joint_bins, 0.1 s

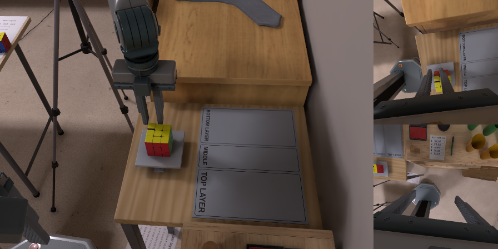R joints 100 36 -78 131 -72 98 -83, 422 -131 1196, 0 0 -100, 0 -100 0, 128. L joints 73 67 -91 128 -106 81 -22, 441 340 948, 0 0 -100, 100 8 0, 24. Torso joints 815. Base. Camera 648 -197 1603, -14 62 -77, 98 17 -5

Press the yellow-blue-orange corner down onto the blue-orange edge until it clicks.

128 128 128 128 128 128 128 255 128 128 128 128 128 128 128 48 128 128 128 128
